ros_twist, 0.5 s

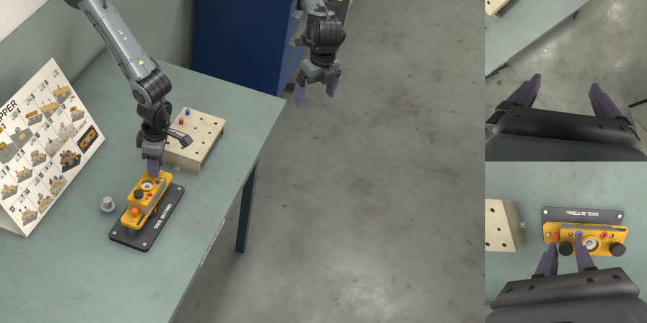R 437 -424 146, 0 0 -100, 81 -58 0, 34. L 490 29 293, 0 0 -100, 0 100 0, 94. Base. Camera 1588 -898 1461, -58 38 -72, 47 88 8

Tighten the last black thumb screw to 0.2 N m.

right_twist: {linear: {x: 0.000, y: 0.000, z: 0.000}, angular: {x: 0.00, y: 0.00, z: 0.00}}
right_gripper: {position: 0.000}
left_twist: {linear: {x: 0.000, y: 0.000, z: 0.000}, angular: {x: 0.00, y: 0.00, z: 0.00}}
left_gripper: {position: 0.094}
cmd_vel: {linear: {x: 0.000, y: 0.000}, angular: {z: 0.000}}
